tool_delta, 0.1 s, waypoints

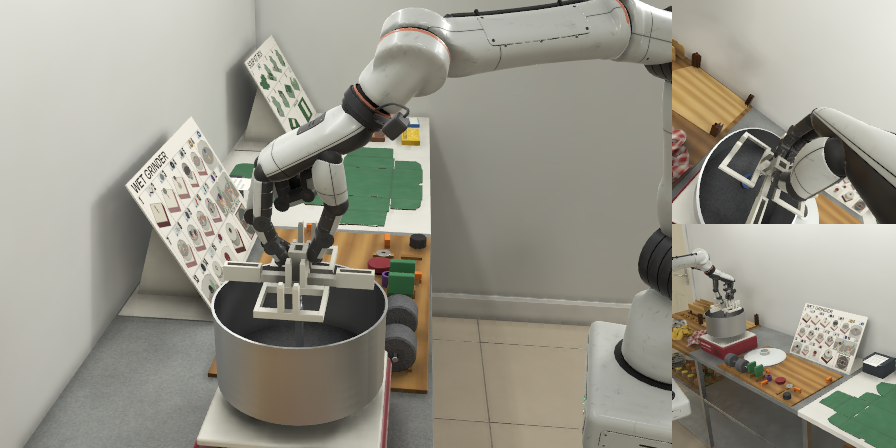R -45 448 918, -1 100 2, -100 -2 9, 19, tips 21 45 176, 33 86 178, 9 86 177, -14 61 80, -31 59 73. Base. Camera 1541, 0 41 91, 100 -1 0

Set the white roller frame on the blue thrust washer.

R510499507500501500486t501513496i499495498m500494498r499500499l501500501 B500501500
